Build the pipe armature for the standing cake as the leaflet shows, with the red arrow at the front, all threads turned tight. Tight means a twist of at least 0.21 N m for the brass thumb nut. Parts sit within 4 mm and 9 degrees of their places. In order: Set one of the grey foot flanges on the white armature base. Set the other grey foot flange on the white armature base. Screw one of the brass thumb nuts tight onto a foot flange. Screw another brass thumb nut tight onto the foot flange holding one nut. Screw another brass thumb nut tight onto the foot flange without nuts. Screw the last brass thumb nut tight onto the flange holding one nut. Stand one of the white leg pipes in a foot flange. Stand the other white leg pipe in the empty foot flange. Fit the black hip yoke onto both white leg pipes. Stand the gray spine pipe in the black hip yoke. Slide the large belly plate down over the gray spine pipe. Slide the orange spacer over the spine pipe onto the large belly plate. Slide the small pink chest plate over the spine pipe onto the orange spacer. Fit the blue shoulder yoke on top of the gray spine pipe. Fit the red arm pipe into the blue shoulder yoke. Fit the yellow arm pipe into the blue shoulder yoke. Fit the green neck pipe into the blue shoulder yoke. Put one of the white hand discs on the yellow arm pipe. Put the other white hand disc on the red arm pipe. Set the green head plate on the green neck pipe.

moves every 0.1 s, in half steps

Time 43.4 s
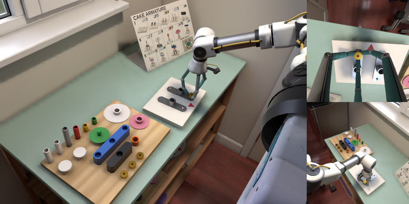C543 R561695476500600500411500454022t500483699i516509699m486509699e629583426

R501498497500654500500
R501498497500654500500
R500498496500654500500
R500498496500654500500e497500502
R500498496500656500500
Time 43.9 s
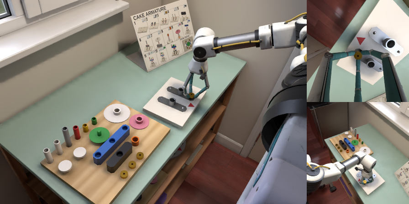C543 R561695476500600500409500542022t500483699i516509699m486509699e629583426

R500498496500656500500
R500498496500656500500i485494495m515490494
R500498496500654500500
R500498496500654500500
R500498496500654500500
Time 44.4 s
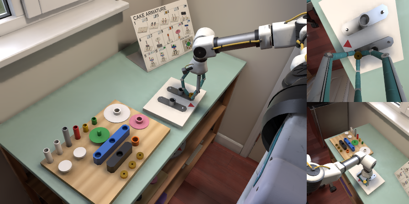C543 R561695475500600500499500600022t500483699i516510699m485509699e629583426

R500498496500654500500
R498498497500654500500
R499498498500654500500
R499498498500656500500e497500502
R499498498502656499500i484493495m516490494
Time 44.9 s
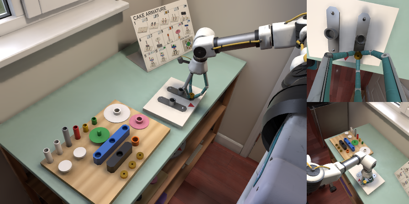C543 R561695475500600499584500554022t500483699i516510699m485509699e629583426

R499498498502648499500t499512496i482491493m518489493
R499498498502610499500t499510497i485493495m516490494
Rt499509497i486493495m515491494
hold
R501498497500510500500
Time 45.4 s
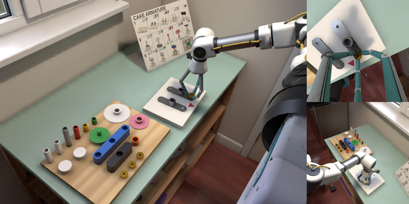C543 R561695475500600500600500491022t500483699i515510699m485509699e629583426

hold
hold
R501496497500498500500t500507498i489495497m512493496
R501496497500492500500t500502499i496498499m504498499
R501494497500476500500t500499500i501500500m499500500
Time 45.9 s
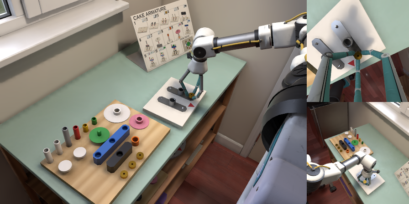C543 R561695475500600500600500490023t500482699i516510699m485509699e629583426

R501494497500454500500t500499500i501501500m499501500
R501492497500420500500t500499500i501501500m499501500
R501492497500388500500t500498500i502501500m499502500
R501492497500366500500t500497500i502501500m498501500
R501492497500354500500t500498500
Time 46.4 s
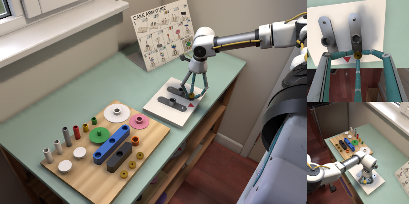C543 R561694475500600500587500549030t500478699i519512699m482511699e629583426

R501492497500350500500t500498500i501500500m498501500
R501494497500348500500i501500500m498501500
R501496497500348500500i501500500
R501498497498346501500
R501498497498346501500i501500500
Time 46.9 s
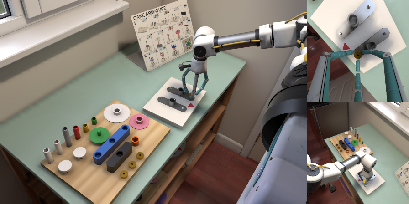C543 R561694475500600500506500600033t500477699i520512699m480512699e630583426

R499496498500348500500t500499500e497498502
R498496497500348500500t500499501
R498496497500348500500
R500496496500348500500
R501498497500348500500
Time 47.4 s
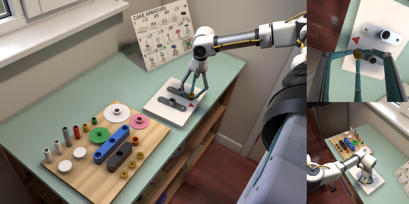C543 R561694475500600500425500566034t500476700i521512699m480512699e629582426

R501498497500346500500
R501498497500346500500
R501498497500346500500
R501496497500348500500
R501496497500348500500
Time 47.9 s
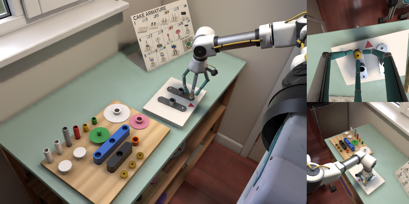C543 R561694476500600500407500463034t500476700i521512699m480512699e629583426

R501496497500348500500
R500496496500348500500
R500498496500348500500
R500498496500348500500
R501500497500346500500e494496506
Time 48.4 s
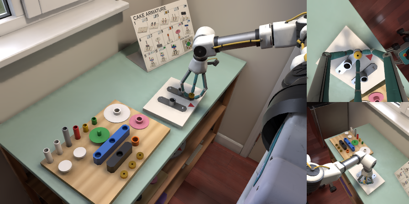C543 R561694475500600500481500402034t500476700i521512699m480512699e630583426

R501500497500346500500
R501500497501346502500t500504500i498499500m502499500
R501500497501346502500t500506500i496498500m504498500
R501502497500354500500t500506500i496498500m504498500
R501500497500388500500t500505500i496498500m504498500
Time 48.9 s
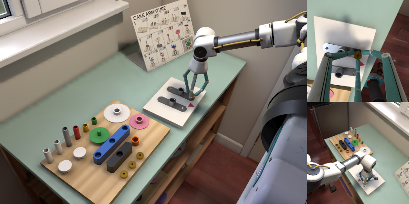C543 R561694476500600500572500430026t500481700i517510699m483510699e629582426

R500500496500436500500t500502499i499500500m500499500
R500498496500508500500t500507497i492496497m508495497
R500498496500572500500t500513495i485491494m516491494
R501498497500616500500t500515495i483489493m517491493
R501496497500636500500t500512496i486492495m513493495
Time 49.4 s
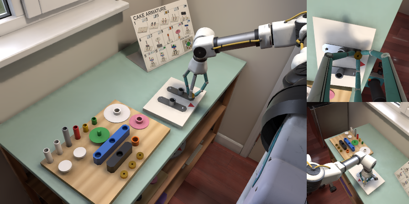C543 R561695475500600500556500417022t500483699i516508699m485509698e629582426

R501496497500644500500i486493495m512492496
R501496497500646500500
R501496497500648500500t500511497
R500496496500648500500
R500496496500648500500
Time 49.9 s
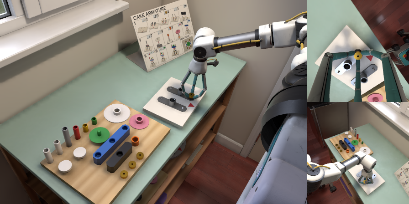C543 R561695476500600500465500406022t500483699i516509699m485509699e629583426

R500496496500648500500
R500496496500650500500
R500496496500650500500
R500496496500650500500
R500496496500648500500
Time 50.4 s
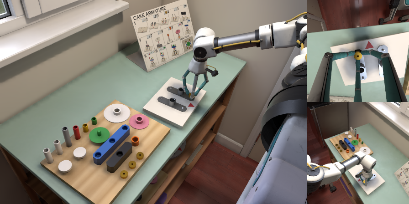C543 R561695475500600500403500478022t500483699i515509699m485509699e630583426

R499496498500648500500
R499496498500648500500
R499496498500648500500e493500504
R499496498500648500500
R499496498500648500500
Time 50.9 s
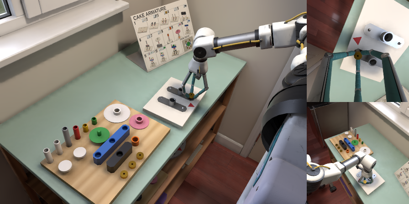C543 R561695475500600500420500560022t500483699i516509699m485509699e629583426

R501496497500650500500
R501496497500650500500t500513496i484492494m514491494
R501496497500650500500t500511496i486493495m512492495
R501496497500648500500
R501496497500648500500t500511497
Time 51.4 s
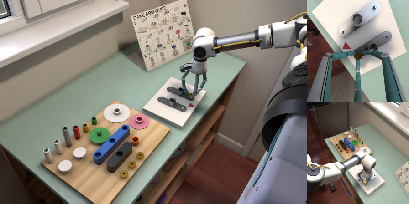C543 R561695475500600500506500600022t500483699i516509699m485509699e629583426

R499496498500648500500
R501496497500648500500
R501496497500648500500
R501496497500648500500
R501496497502650499500
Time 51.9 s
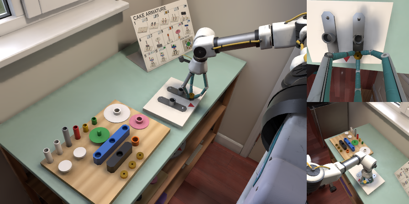C543 R561695475500600499586501551022t500483699i515509699m485509699e629583426

R501496497502642499500
R501496497500606500500
R501496497500562500500
R501496497500528500500
hold
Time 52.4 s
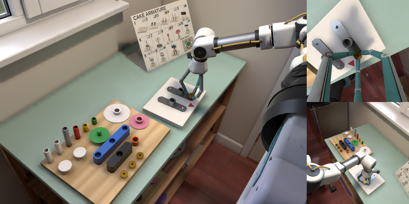C543 R561695475500600500599500488022t500483699i515509699m485509699e629583426

hold
hold
R501494497500496500500t500508498i490495497m510494497
R501494497500490500500t500503499i496498499m503498499
R501492497500476500500t500499500i501500500m499500500
R501492497500456500500t500499500i501500500m499501500
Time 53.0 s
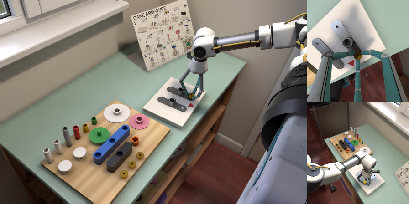C543 R561695475500600500600500492024t500482699i516509699m483509699e629583426

R501490497500420500500t500499500i502501500m499501500e498496501
R500492496500388500500t500498500i502501500m499501500e497496502
R500494496500364500500t500497500i502501500m498502500e497498502
R500496496500354500500
R501496497500350500500t500498500i501501500m499501500
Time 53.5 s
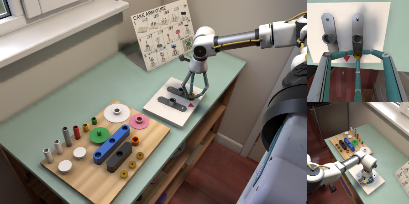C543 R561694475500600500582500557031t500478699i519511699m481512699e629583426

R501496497500348500500i501501500m499500500
R501496497500348500500t500499500i501501500
R501498497500348500500m499500500
R500498496500348500500
R500498496500346500500i501500500
